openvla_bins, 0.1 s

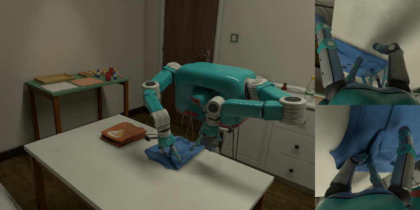R 59 238 1212, 21 85 49, 78 -45 44, 0, tips 0 -7 126, 80 0 120, 0 5 127, -78 0 121. L 230 193 1180, -10 89 43, 55 42 -73, 36, tips 0 24 123, 92 0 112, 0 -25 123, -96 0 109. Base. Camera 655, 3 -94 -33

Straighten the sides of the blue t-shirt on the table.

126 128 129 128 128 128 0 128 128 128 127 128 128 128 128 128 129 128 128 128 128 128 128 128 128 73 128 128 128 128 128 128 128 128 128 128 128 128 128 128 128
